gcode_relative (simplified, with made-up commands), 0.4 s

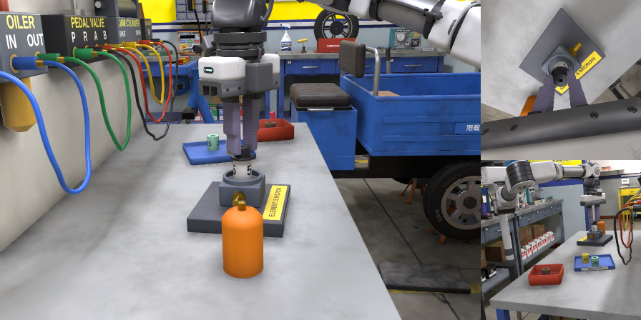R 668 73 106, 0 0 -100, -69 -72 0, 21. Camera 643 675 266, 4 -96 -29, -100 -4 -2

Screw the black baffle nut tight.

G91 G1 X0.0 Y-0.1 Z0.0 A0.2 B0.2 C-34.1 S32.3
